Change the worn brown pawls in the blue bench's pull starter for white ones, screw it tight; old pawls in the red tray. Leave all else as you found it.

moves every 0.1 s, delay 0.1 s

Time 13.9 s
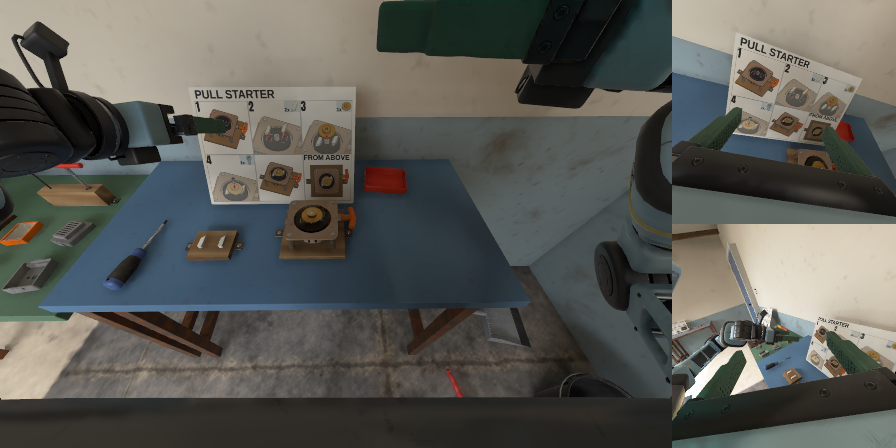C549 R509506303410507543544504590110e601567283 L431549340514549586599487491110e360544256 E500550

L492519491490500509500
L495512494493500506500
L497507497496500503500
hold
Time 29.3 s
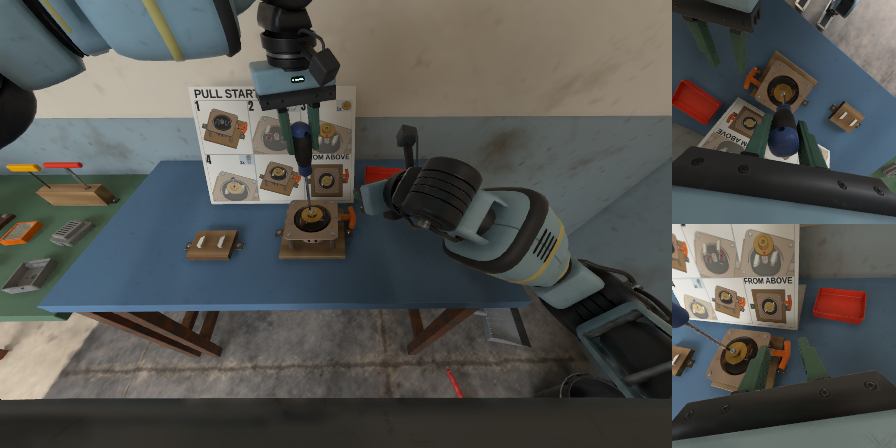C549 R512580340471562573593500537039e592584279 L480555338500600500404500472033e421511291 E500550

L499500500500555500500
L499499500501555500500
L499501499500556500500e499506502
L500500500500557500500
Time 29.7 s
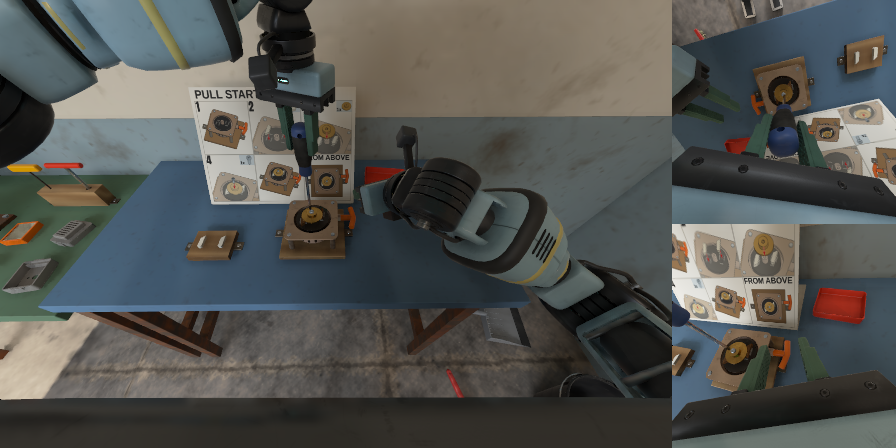C549 R512581340471562573593500537039e592584279 L479555338500600500414500552033e420515293 E500550

L500499500500556500500e500504501
L500499500500556500500
L500500501501555500500
L500500501501555500500e499504501
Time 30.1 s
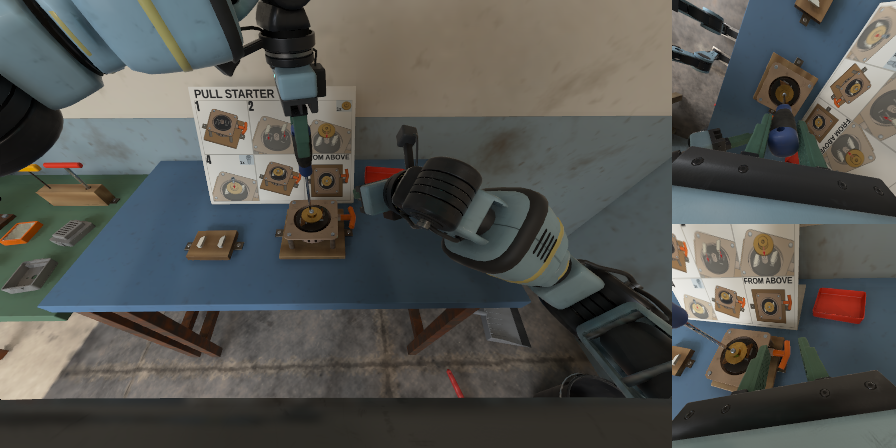C549 R513580340471562573593500537039e592584279 L479555338500600500481500598033e420517293 E500550

L500500501500556500500
L500500500500556500500
L500501500500556500500e500504501
L500499500501555500500
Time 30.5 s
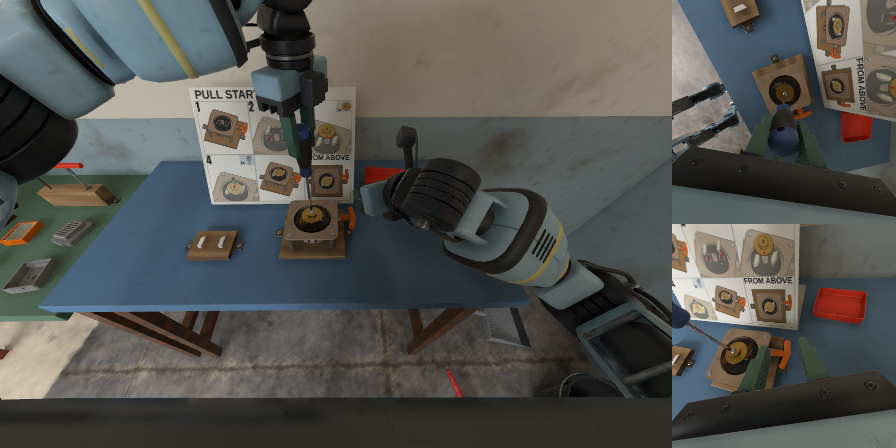C549 R512581340471562573593500537039e592584279 L479555339500600500560500580033e420520294 E500550

L501499500501554500500
L501500500500549500500e502502501
L500500501500542500500
L500500500500530500500
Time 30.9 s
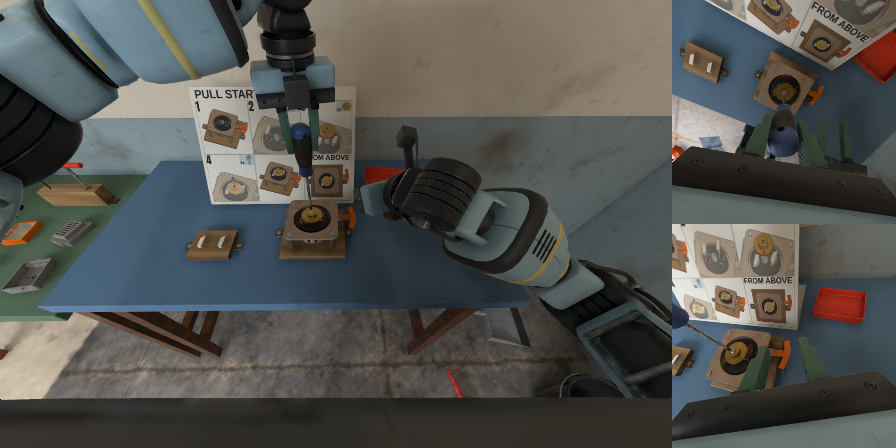C549 R513581340471562573593500537039e592584279 L479555339500600500598500517033e420521294 E500550

L500500500500518500500
L500500500500508500500
L500499500500503500500
hold
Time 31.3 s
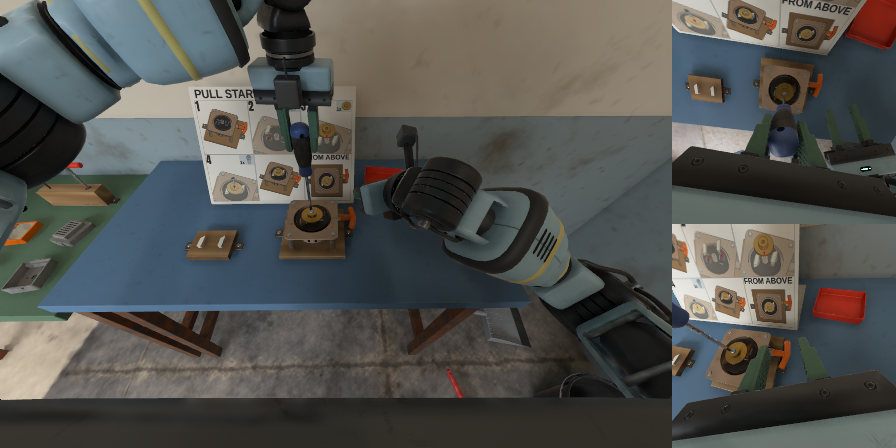C549 R513580340471562573593500537039e592584279 L479555339500600500600500493033e421521295 E500550

hold
L501501501
L501502502
L500504501500499500500
L500504501500495500500
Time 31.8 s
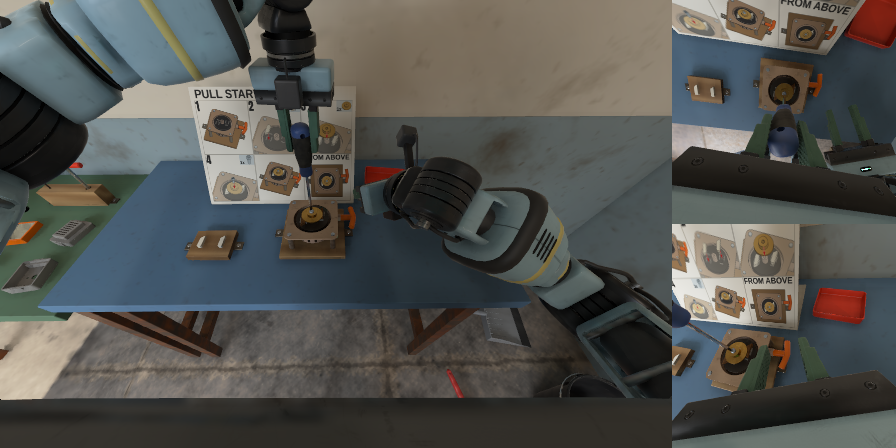C549 R512580340471562573593500537039e592584279 L479555339500600500600500493033e421522295 E500550

L499504500500479500500e497499499
L499502500500461500500e498497499
L499500500500450500500
L498500500500446500500e498497499
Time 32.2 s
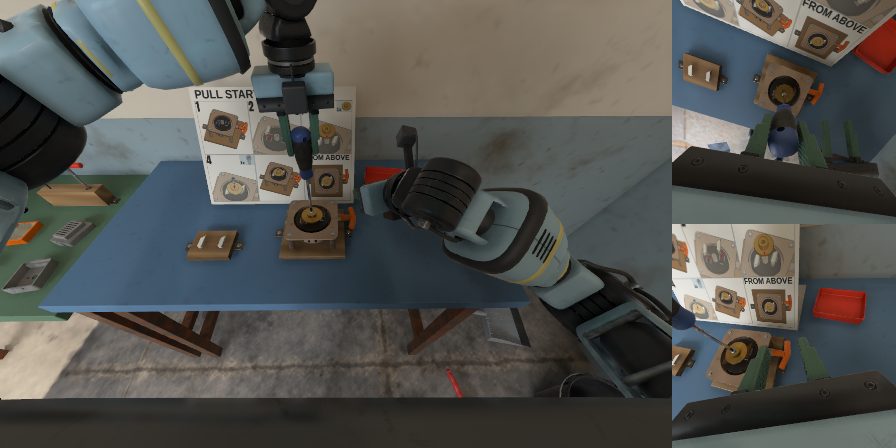C549 R512581340471562573593500537039e592584279 L479557339500600500597500524033e420522295 E500550

L498500499500445500500
L498500499500444500500e497494498
L499500499500444501500
L499500499499443501500
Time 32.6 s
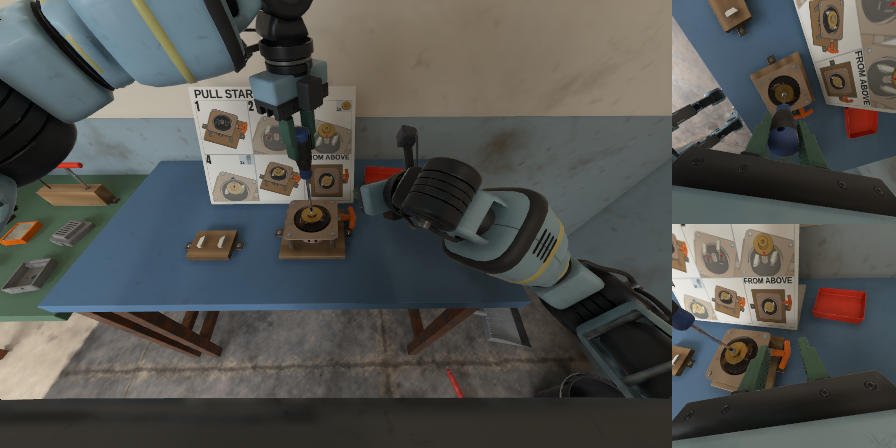C549 R513580340471562573593500537039e592584279 L479557339501600500549499587033e419520294 E500550

L499500499499443501500e500493498
L499500498499444501500
L500500498499444502500
L500500498499444502500e502494498
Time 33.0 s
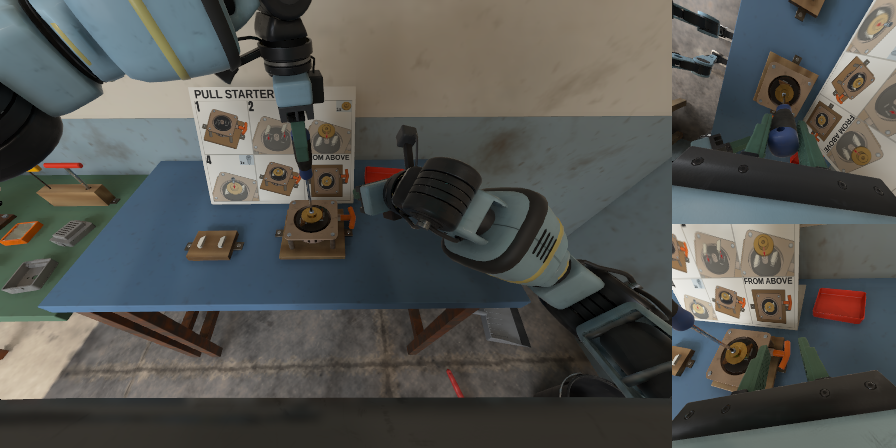C549 R512581340471562573593500537039e592584279 L479557339501600500468500595033e418518293 E500550

L500500498499444501500
L500500498498444501500e503492498
L500500499498443501500
L501500499498443501500
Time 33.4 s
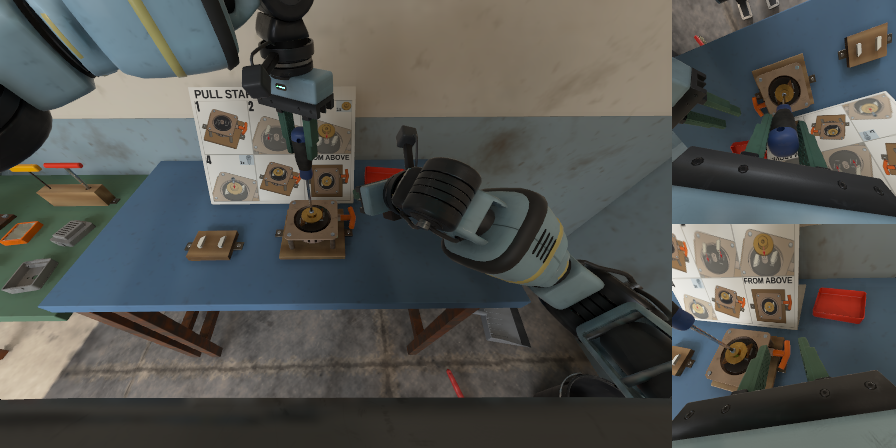C549 R512581340471562573593500537039e592584279 L479557338501600501408501540033e418516293 E500550

L501500499498444501500e505493498
L501500499498444501500
L501500499498444501500e505493498
L501500499498444501500
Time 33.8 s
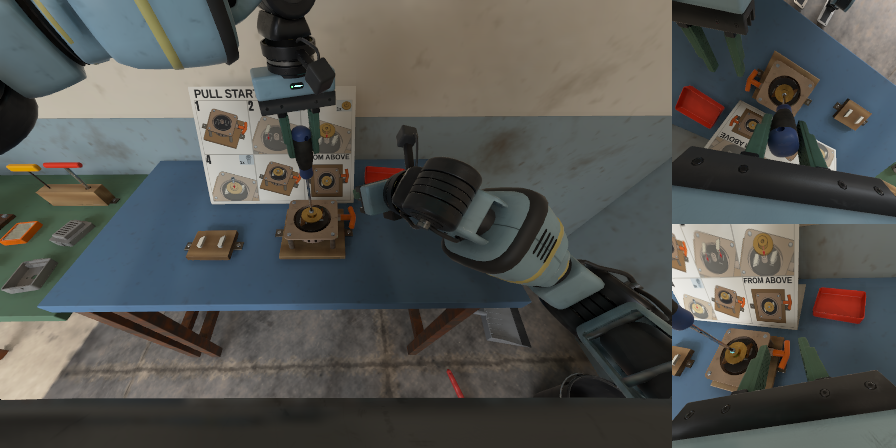C549 R513580340471562573593500537039e592584279 L480557338501600501409501458033e419513292 E500550

L501500500498443500500e504491497
L500500500498445500500
L500500500499450500500
L501500500499457500500
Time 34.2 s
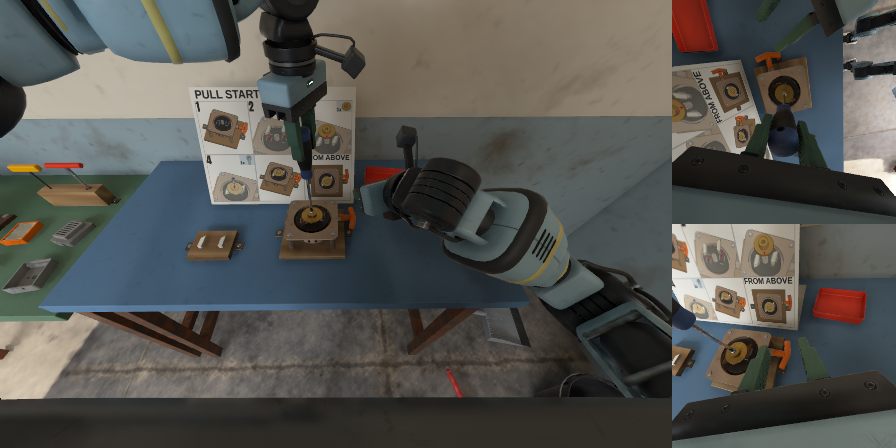C549 R512581340471562573593500537039e592584279 L480557339500600501470501405033e421510291 E500550

L501500500499470500500e504494498
L500500500499481500500
L500500499499491500500
hold
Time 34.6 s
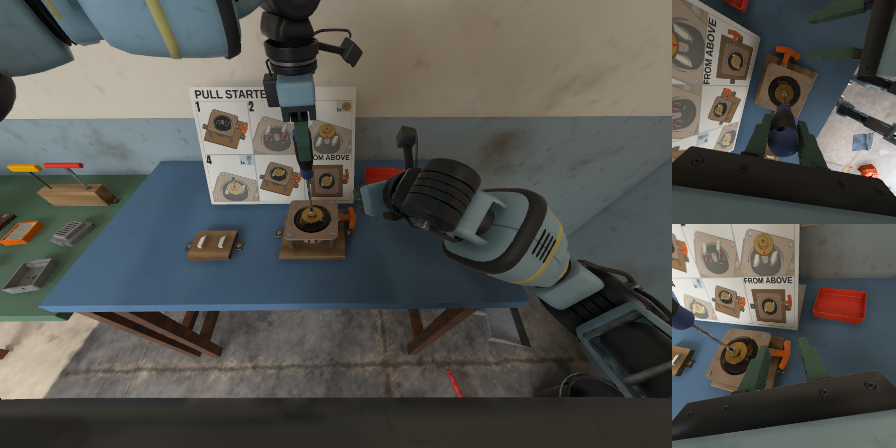C549 R513581340471562573593500537039e592584279 L480557339500600501517501402033e422507290 E500550

hold
L500498500
L500496500499502500500
L500495499499513500500
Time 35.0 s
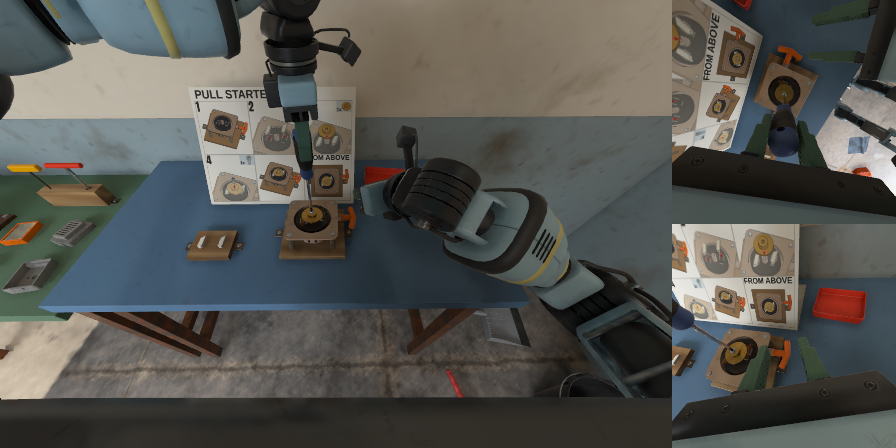C549 R513581340471562573593500537039e592584279 L480557339500600501520501402033e422507290 E500550

L500496499500527500500
L500497499500541500500
L500499498500551500500e498506502
L499500499500557500500
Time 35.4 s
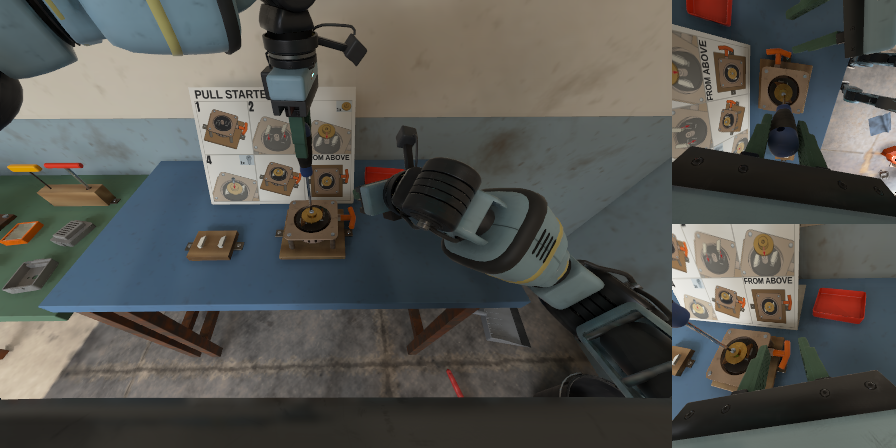C549 R513581340471562573593500537039e592584279 L480555339500600500483500401033e422509291 E500550

L499500499500557500500e498506502
L499500499500557500500
L499499499500557500500
L498500499500557500500e497505501
